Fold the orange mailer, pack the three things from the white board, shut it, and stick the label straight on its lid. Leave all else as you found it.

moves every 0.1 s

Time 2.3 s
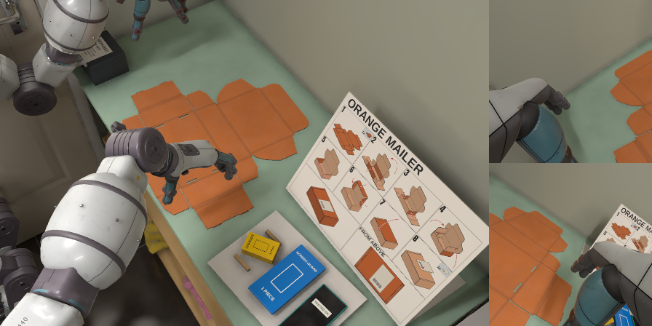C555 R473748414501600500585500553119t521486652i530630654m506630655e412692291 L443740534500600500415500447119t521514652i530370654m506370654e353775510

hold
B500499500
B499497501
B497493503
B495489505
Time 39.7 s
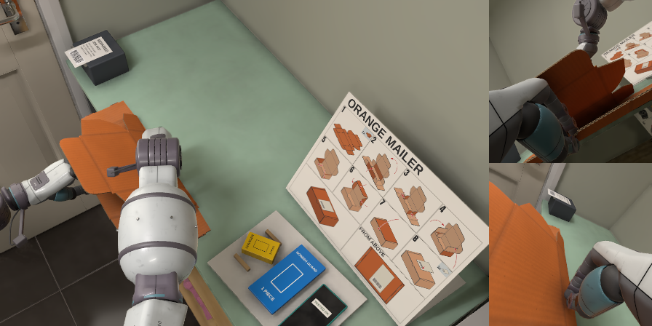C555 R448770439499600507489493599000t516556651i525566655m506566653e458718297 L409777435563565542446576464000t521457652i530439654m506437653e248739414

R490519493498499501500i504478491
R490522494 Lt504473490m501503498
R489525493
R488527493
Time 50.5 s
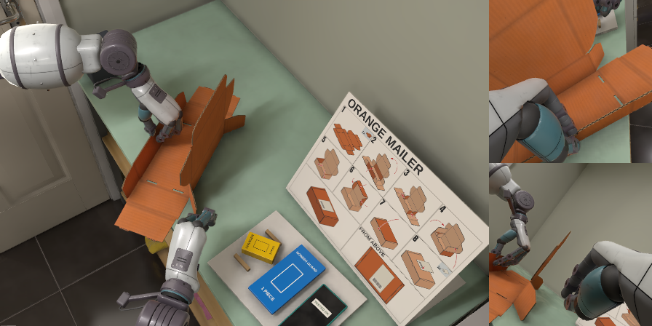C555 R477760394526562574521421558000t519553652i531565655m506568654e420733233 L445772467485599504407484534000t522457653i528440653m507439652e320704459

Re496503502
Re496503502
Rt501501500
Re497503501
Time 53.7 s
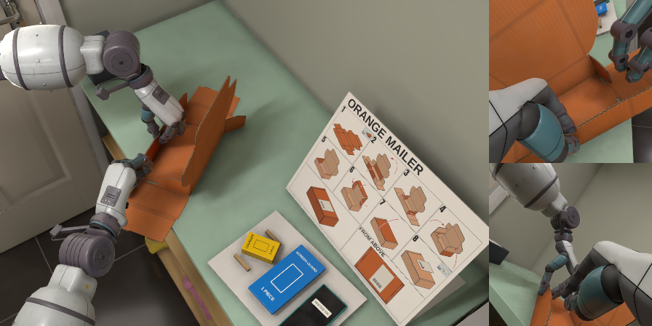C555 R436761429529564572524423559000t519552652i531565655m506568654e385757267 L446772467485599505408484535000t522456652i528440654m507438652e322704458

R454501494496500502500e470501488 L498515504
R461515499496499502500
R473527503
R490534503
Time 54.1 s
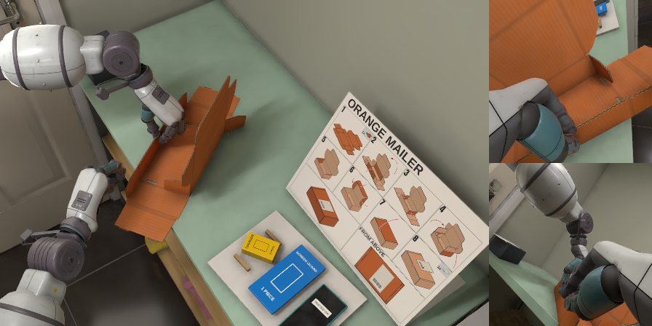C555 R421767428527567569525426562000t519553652i531565655m506568654e373758264 L446772467485599505407484534000t522456652i528440654m507438652e322704458

R503531501
R520520496t501501500
R530509493
R538503497
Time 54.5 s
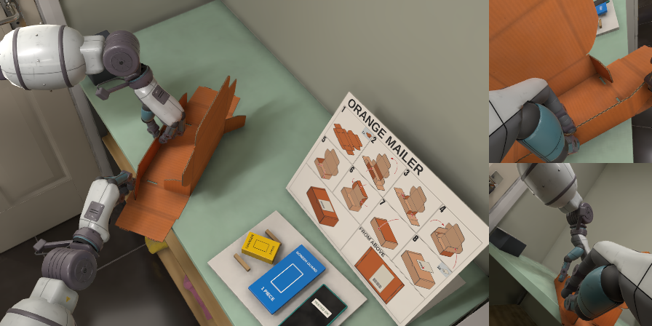C555 R427774426527567569524426562000t519552652i531565655m506568654e375757263 L446772467485599505407484535000t522456652i528439654m507438652e322704458

R538502505
R538502514
R536504522
R531504530
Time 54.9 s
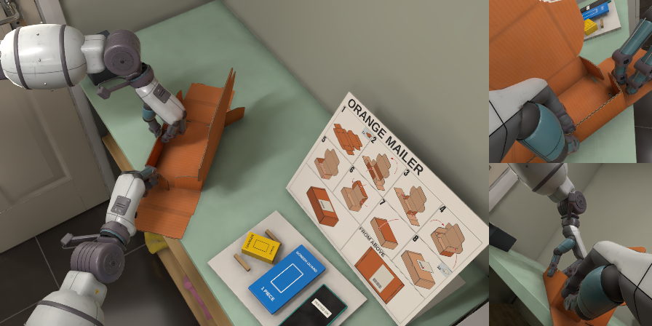C555 R441774430528566569524425562000t519552652i531565655m506567654e388757267 L447772467485599505407485534000t522455652i527437654m507438652e323704458

R521502533m500501500
R506501535
R495500535
R492501524
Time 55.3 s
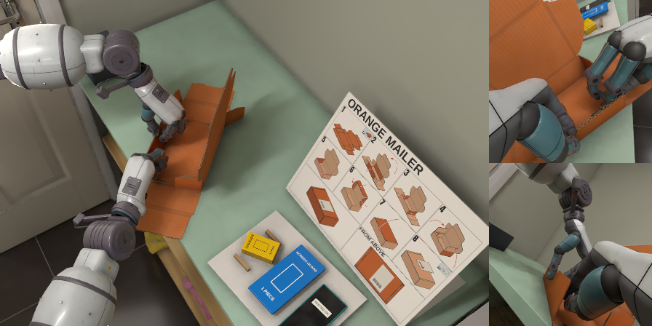C555 R444774444527567569525426562000t519551653i531562654m506568654e393757280 L446772468485599505407484534000t522458653i527439653m507440651e322704458

R495501512i500501500 L498515500500500501500
Rt502503499
hold
Ri501503501
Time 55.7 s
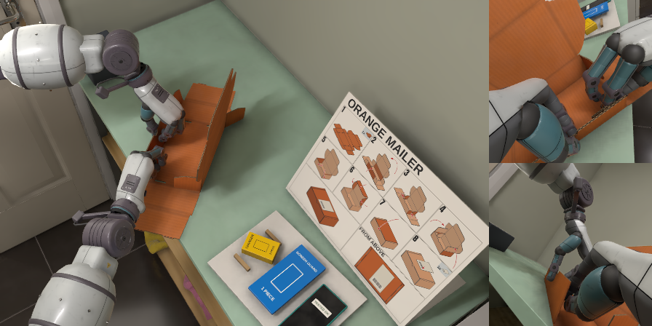C555 R444774444527567569525426562000t518550653i530561653m506568654e392757281 L446773468485599504407485534000t522458653i527440653m507440651e322704458

Rt502502498
Ri501504501e500500502
Rt501502499e506499500
Re511498499
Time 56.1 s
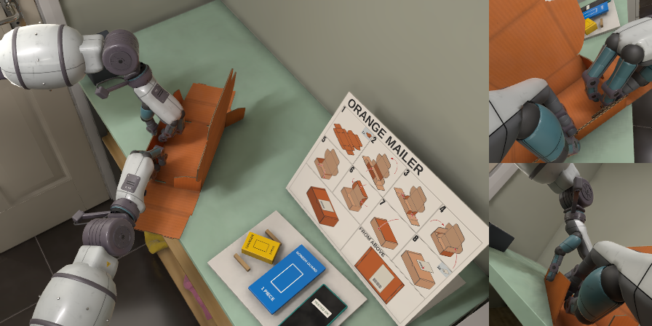C555 R444774444527567569525426562000t518549652i531561653m506568654e393757281 L446773468485599504407485534000t522458653i527440653m507440651e322704458

Ri501505502e513497498
Re515496498
Re517495497
Re519494498
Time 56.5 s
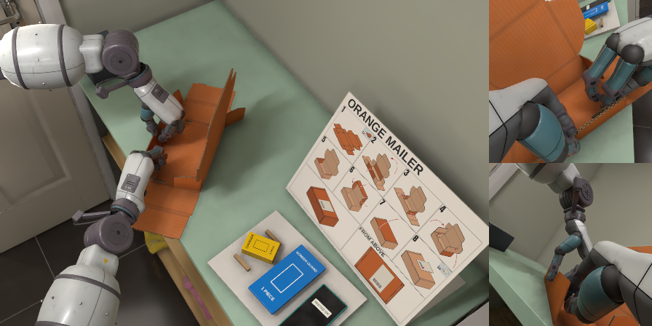C555 R444774444528567569525425562000t518549652i531561653m506568654e400755279 L446773468485599504407485534000t522458653i527440653m507440651e322704458

Rt501502499e521493498
R497503505e524492498
Re527490498
R502494500499498501500t501499500i502508503m500502501
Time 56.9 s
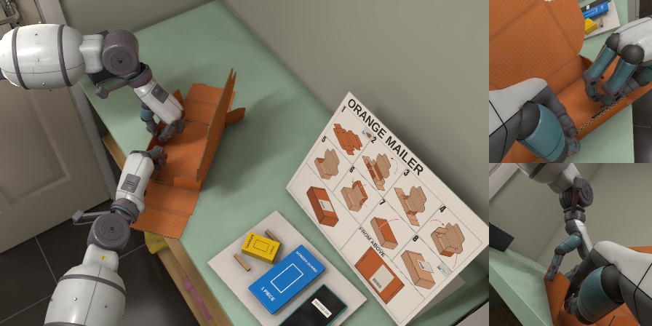C555 R444774444528567569525425562000t518549652i531561653m506568654e410752277 L446773468485599504407485534000t522458653i527440653m507440651e322704458

R511478491499495500500t501488501i503518504m500511501e552474482
R516470480500495500500t501476501i502530504m500519501e549472472
R515478468500499500500t501475501i501522501m500515500
R506494460501503500500t501484500i499517499m500513500
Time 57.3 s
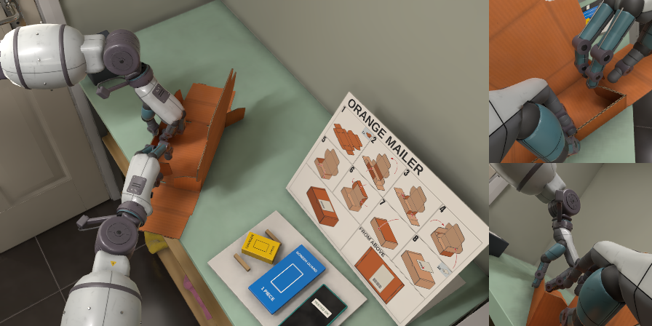C555 R449764435525567570522425563040t519526653i533589657m506585655e426743268 L447773468485599504407484534000t522458652i527440653m507440651e322704458

R497506456502508500500t501494500i498506498
R492514453502511499500i498502498e438519461
R491516452502512499500t501500500i498499499e426519465
R493516452502513498500e417517470
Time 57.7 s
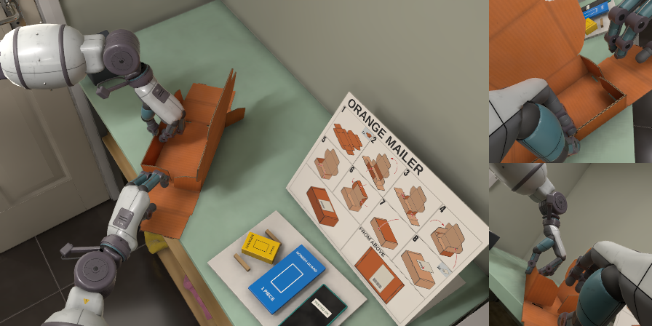C555 R447768416535564568530423557047t520524653i531592655m506590655e406748253 L446773468485599504407484534000t522458652i527440653m507440651e322704458

R493518451502513499500t501501500
R492521453502512499500e408509481
R493527458501511499500i500499500e428502484
R494535466500508499500t501501501i499499500e466496483
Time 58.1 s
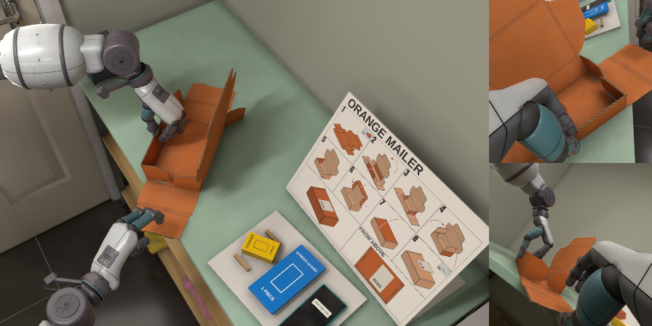C555 R444776398546562563537422550046t521524653i530591655m506590655e374751243 L446772468485599504407484534000t522458652i527440653m507440651e322704458

R496544475e503492482
R497550482
R498550487500501500500
R499541494
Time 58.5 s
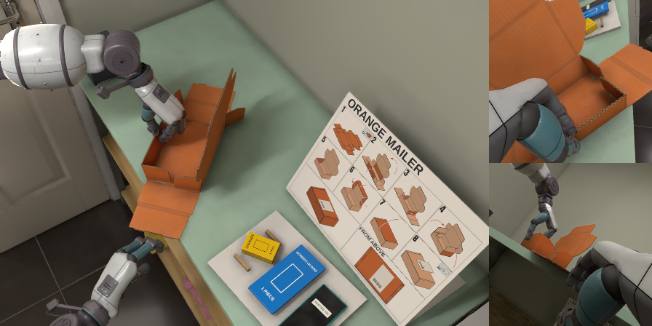C555 R443795390548561563537421549045t522525654i529591655m506590655e380748237 L447773468485599505407484534000t522458652i527440653m507440651e322704458

R501525505
R505509516
R507500524
R507491521499499500500
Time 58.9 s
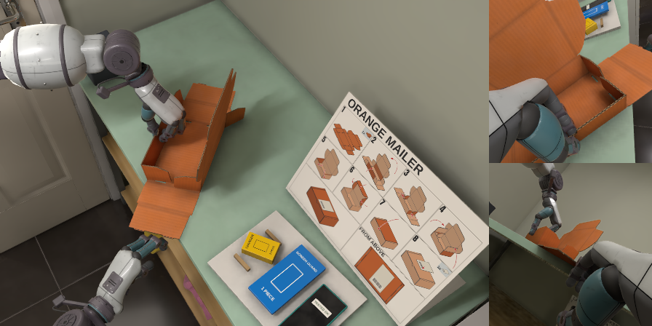C555 R444798396548562563537421549045t522525654i529591655m506590655e383750242 L447773468485599505407484534000t522458652i527440653m507440651e322704458

R505478514499498500500e490504506
R504470507500496500500e487501499
R504467507500495501500e487501499
R506467510500495500500
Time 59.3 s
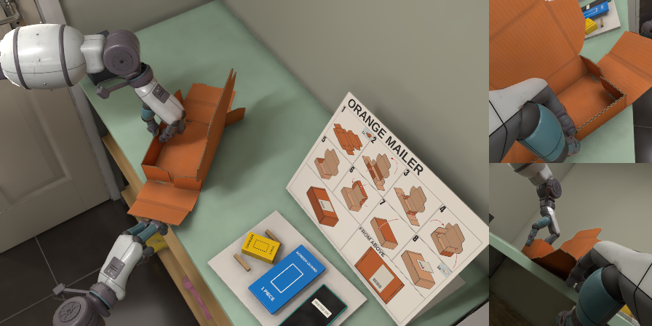C555 R445786400544562565535421551045t522525654i529591655m506590655e379751244 L447773468485599505407484534000t522458652i527440653m507440651e322704458

R506468513500494500500e496503506
R507470516500493500500m500501500e513501504
R508472519500492500500e539496501
R510474522500492500500
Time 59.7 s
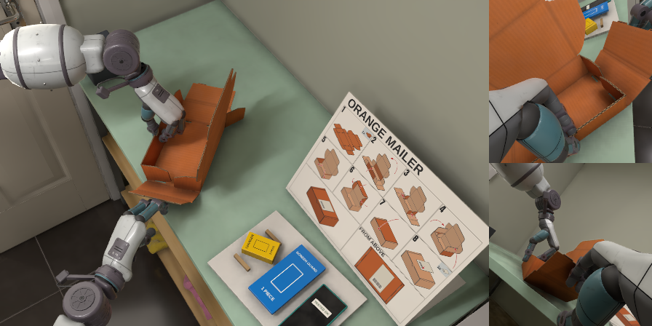C555 R447773406538562569530421554045t522525654i529591655m506590654e384751246 L446773468485599504407484534000t522458652i527440653m507440651e322704458

R510477523500492501500m499502500
R508478525498492502500
R505481527496491502500
R506485527494492502500
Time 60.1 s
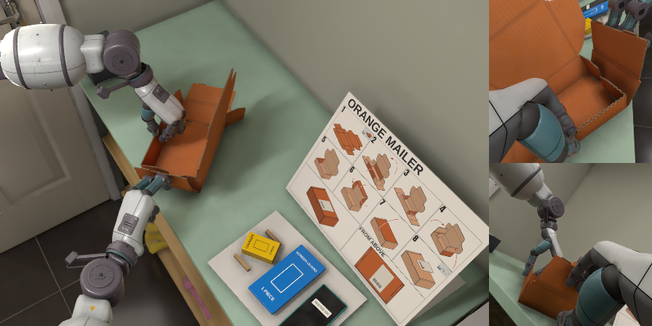C555 R449764416530564571525423559045t522525654i529591655m505591654e413743248 L447773468485599505407484534000t522458652i527440653m507440651e322704458

R506489526494492503500
R508492525494493503500m501501500
R509495525493493503500
R510499525492493503500
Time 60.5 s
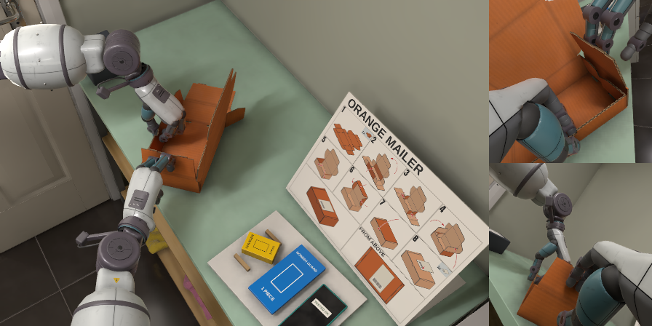C555 R452761426521571567521430568046t522525654i529590655m506592654e437732256 L447773468485599505407484534000t522458652i527440653m507440651e322704458

R510502525489494504500
R507507520486496505500m500499500
R505512513484498505500i501501500
R502516505484500505500
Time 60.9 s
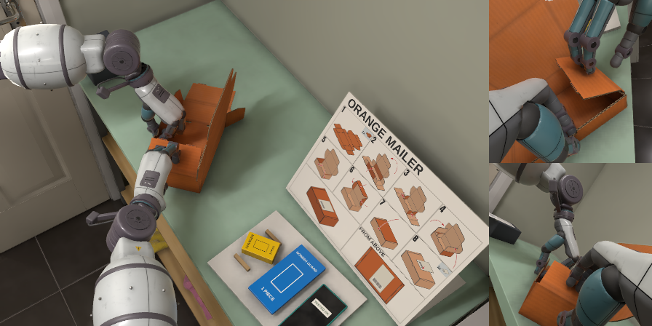C555 R454764432515583554522444580046t522525654i530591655m506592654e457717268 L447773468485599505407484534000t522458652i527440653m507440651e322704458

R501517500487500504500e524473517
R500513497491500502500
R501508498m500495500
hold
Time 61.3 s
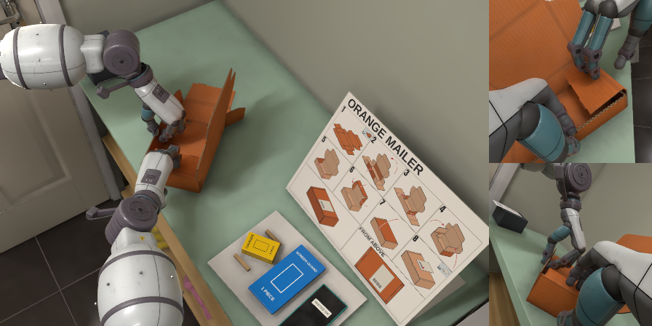C555 R453767430513588546523452585048t522525654i530592655m506595655e463710273 L446773468485599504407484534000t522458652i527440653m507440651e322704458

Rm500493499
R502505502i499498500m500492499
R502504503498500501500t500503500i499499500m500496499
R503502507496500502500t500501500m500498499
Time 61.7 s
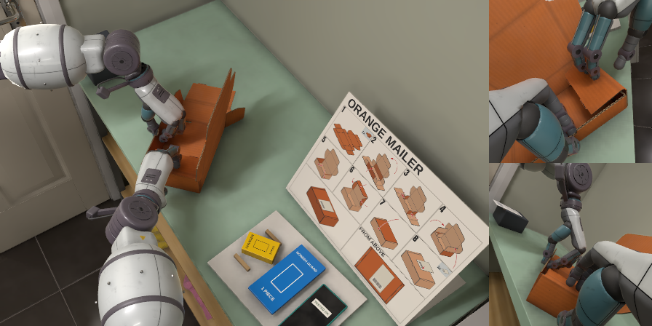C555 R453767431513588545523453585046t522526654i530591655m506594655e464710273 L447773468485599504407484534000t522458652i527440653m507440651e322704458

R505499512493500503500t500506499i500496499m500497499
R507499516490500504500
R508500517487500504500t500505499
R507504515485500504500
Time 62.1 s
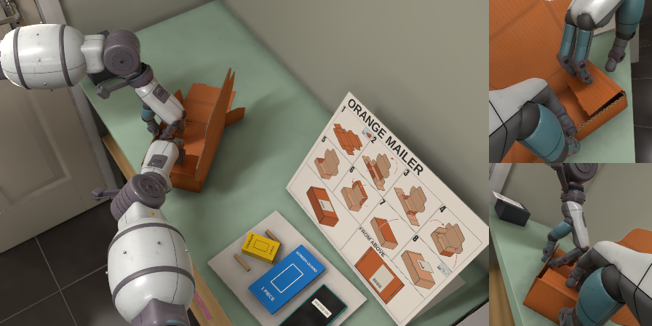C555 R455766435509594533525466591038t522531653i530588654m506592654e469702282 L447773468485599505407484534000t522458652i527440653m507440651e322704458

R506508512484500505500
R504514509483500505500
R503517507482500505500
R502520506483500505500e506482535
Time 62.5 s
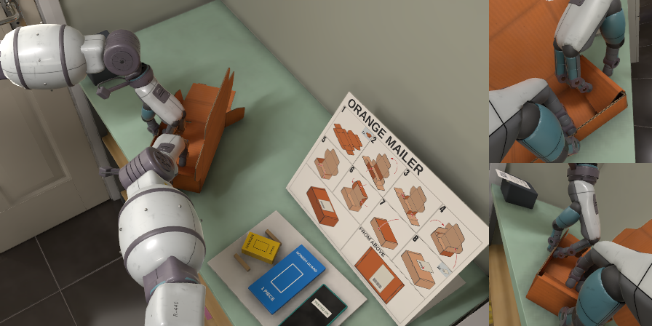C555 R456771437503599511526489596037t522532653i530587653m506591654e474693296 L447773468485599505407484534000t522458652i527440653m507440651e322704458

R502520505485500504500
R502518504490500503500t500502500i500499501m500498500
R501514502
hold
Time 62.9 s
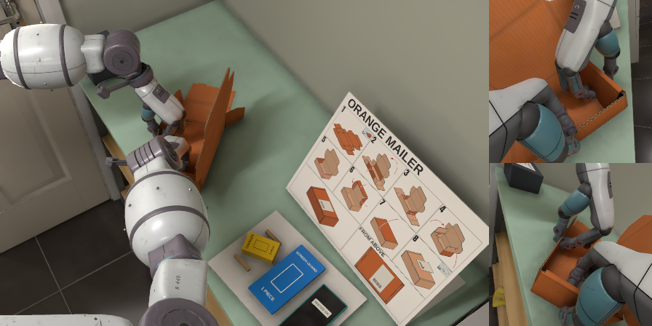C555 R456777438500600499526501596034t522533653i530586654m506590654e475690305 L447773468485599504407484534000t522458652i527440653m507440651e322704458

Rt500502500i500497500m500498500
Rt500502500m500498500
Rt500502500m500498500
Rt499496500i500501500m500497500
R501503500501500500500t499497500
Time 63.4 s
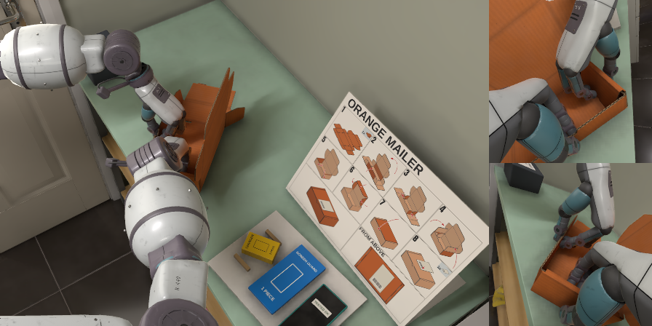C555 R456777438500600500526500597032t522534653i530585654m506587654e475690305 L447773468485599504407484534000t522458652i527440653m507440651e322704458

R500503499502500499500m500496500
R499503497503500499500t500503500i500498500m500499500
R500503497503500499500t501515497i500491498m500496499
R500503497503500499500t502525493i500484496m500492497
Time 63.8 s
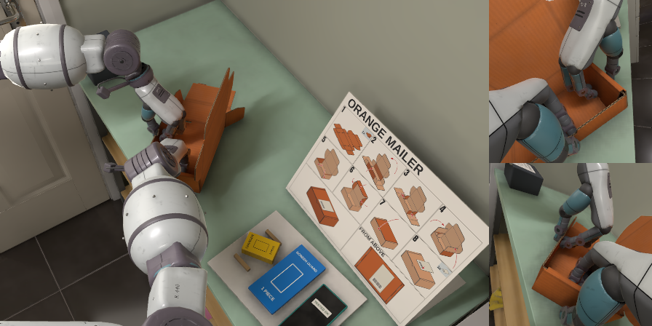C555 R456777437501600503526497596029t522536652i530585654m506586654e474692302 L447773468485599504407484534000t522458652i527440653m507440651e322704458

R499502497504500499500t503525492i500482495m500491497
R499500498504500500500t502521493i500483496m500492498
R499501498504500500500i499484495
R499501498503500499500t502519493i499485495m500493498
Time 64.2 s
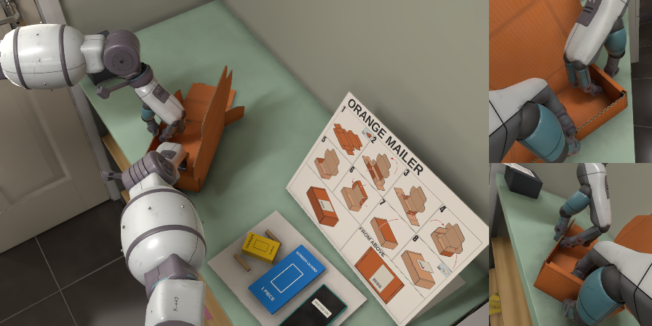C555 R455777435502600508526491596010t522546650i530576653m506577652e474694298 L447773468485599505407484534000t522458652i527440653m507440651e322704458

R499501498503500499500t503519493i499486495m500494499
R500500499504500499500i500488496
R500502498504500500500t503517494i500487496m501496499
R499502497504499499500t503517494i500486496m501494499
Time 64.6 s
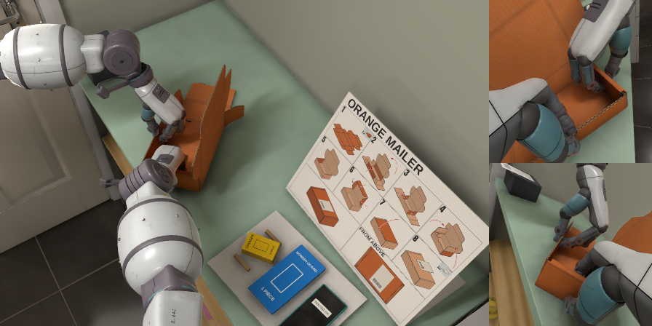C555 R455777434504599513526487596004t522550649i529574653m506575652e473696294 L447773468485599504407484534000t522458652i527440653m507440651e322704458

R499502496503499499500t503517494i500484495m500493498
R499503497502500500500t502517493i500483494m500492497
Ri500481493m500490496
R499502498t502516494
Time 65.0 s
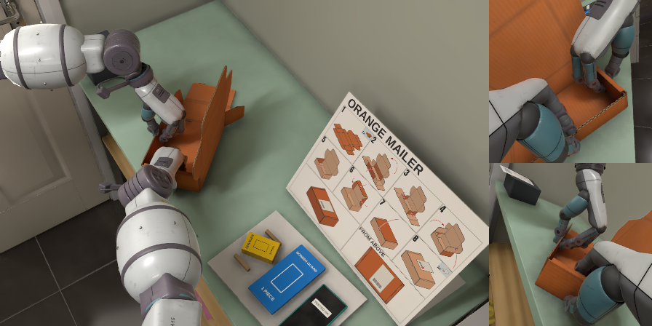C555 R455777434505598517526482595004t522552650i530575654m506576653e472698292 L447773468485599504407484534000t522458652i527440653m507440651e322704458

R499502498500500500500
hold
hold
R499503498t502512495i499486495m501492497
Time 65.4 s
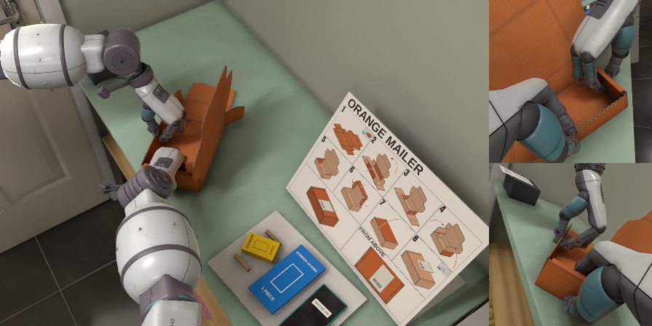C555 R455777434505598517526482595004t522552650i531575654m506576653e472698291 L447773468485599504407484534000t522458652i527440653m507440651e322704458

R499504498t501504499i500495499m500497499
R499505498t500499500i500501500m499500500
R499503499m500501500
R499492501t500499500e505491502
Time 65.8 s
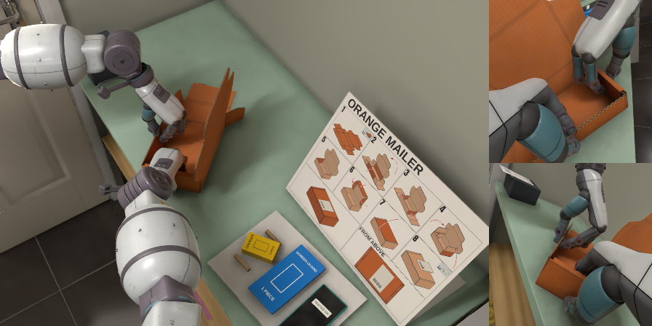C555 R455778433505598517526482595007t522550650i531578654m505578654e472698291 L447773468485599504407484534000t522458652i527440653m507440651e323704458

R500478503498500501500t500499500i500500499m500500499e509484504
R500468506497500501500t500497500i500501499m500501499e510480506
R500467505t500488501i500506500m500506499e509481505
R500472502500500500500t500480502i500510501m500510501
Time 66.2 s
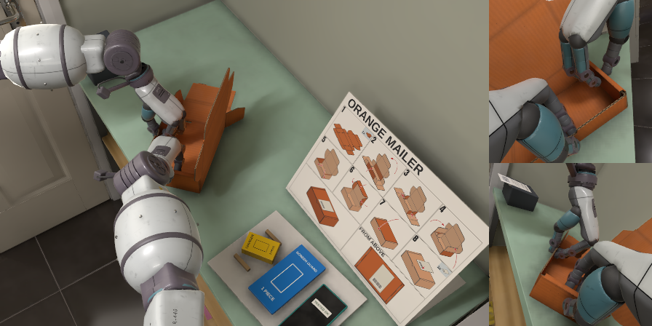C555 R454767435504599515526484595014t521546651i531580654m506580653e475692293 L447773468485599505407484534000t522458652i527440653m507440651e322704458

R499480496502500500500t500477502i500512501m500512501
R497494487505500499500t500486502m500508501
R496504482507500498500i499504500m500503500
R496513485i499500500
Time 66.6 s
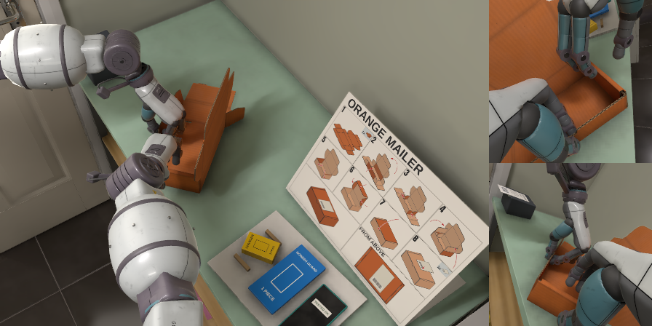C555 R453762431506598521526478594046t521525653i530591655m506591654e475692286 L447773468485599504407484534000t522458652i527440653m507440651e322704458

R500514494503500499500
R501515501501500500500
R501516502
R500514501
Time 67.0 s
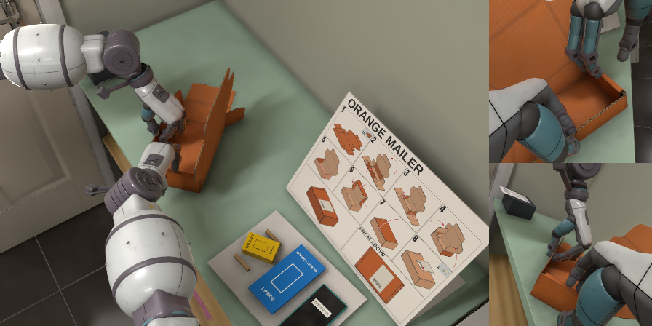C555 R453765429507597525525474593045t521525654i530590655m505590653e473695283 L447773468485599505407484534000t522458652i527440653m507440651e322704458

hold
R501512500m501500502
hold
hold
